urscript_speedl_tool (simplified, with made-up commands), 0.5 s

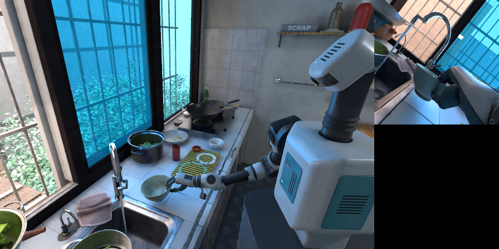R -74 722 800, -64 76 13, -74 -65 15, 0, tips 16 41 122, 23 56 124, 6 57 124, -10 43 56, -22 42 51. Base. Camera 819, 1 41 91, 100 -2 0

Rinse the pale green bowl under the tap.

speedl(in_tool([0.002, 0.001, -0.004, 0.00, 0.00, 0.00]), a=5)
rq_move(255)
set_thumb([0.000, 0.000, 0.000])
set_index([0.000, 0.000, 0.000])
set_middle([0.000, 0.000, 0.000])
set_ring([0.000, 0.000, 0.000])
set_little([0.000, 0.000, 0.000])
set_base([-0.056, 0.066, -0.080])
